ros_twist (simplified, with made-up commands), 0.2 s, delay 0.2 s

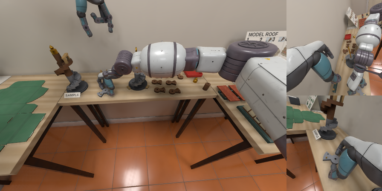R 703 197 -1, -19 22 -96, 71 70 2, 26, tips 24 26 133, 25 91 135, 9 54 93. L 791 156 305, -13 -9 -99, -57 82 0, 51, tips 21 -9 153, 21 -107 154, 9 -54 92. Base. Camera 256 -6 432, 68 -4 -73, -6 -100 0

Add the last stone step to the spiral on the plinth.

right_twist: {linear: {x: 0.000, y: 0.000, z: 0.000}, angular: {x: 0.00, y: 0.00, z: 0.00}}
right_gripper: {position: 0.016}
right_thumb: {thumb_x: 0.000, thumb_y: 0.035, thumb_z: -0.005}
right_index: {index_x: 0.005, index_y: -0.032, index_z: 0.000}
right_middle: {middle_x: 0.000, middle_y: 0.000, middle_z: 0.000}
left_twist: {linear: {x: 0.000, y: 0.000, z: 0.000}, angular: {x: 0.00, y: 0.00, z: 0.00}}
left_gripper: {position: 0.051}
left_thumb: {thumb_x: 0.000, thumb_y: 0.000, thumb_z: 0.000}
left_index: {index_x: 0.000, index_y: 0.000, index_z: 0.000}
left_middle: {middle_x: 0.000, middle_y: 0.000, middle_z: 0.000}
cmd_vel: {linear: {x: 0.000, y: 0.000}, angular: {z: 0.00}}
